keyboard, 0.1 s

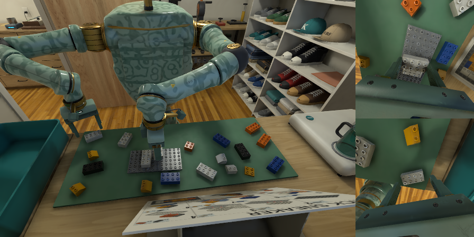R -358 468 475, 0 100 0, -84 0 -55, 77. L -68 457 370, 0 100 1, 13 1 -99, 62. Base. Camera 1366, 0 65 76, 100 0 0

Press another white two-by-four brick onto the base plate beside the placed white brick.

L> a2 s1 e1 x10
